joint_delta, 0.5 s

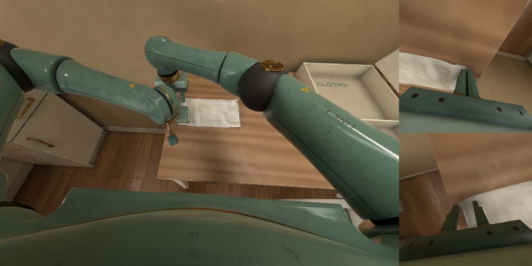R joints 90 -19 -91 43 107 -103 -84, 542 116 18, 6 -7 -100, -1 -100 7, 34. L joints 97 32 -109 127 79 -95 131, 442 107 16, 38 0 -92, 0 100 0, 3. Torso joints 246. Base. Head 3 64. Camera 168 4 459, 44 3 -90, 6 -100 0

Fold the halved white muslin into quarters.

R496467498445496496482501 L498499499498498502499499 B500500500
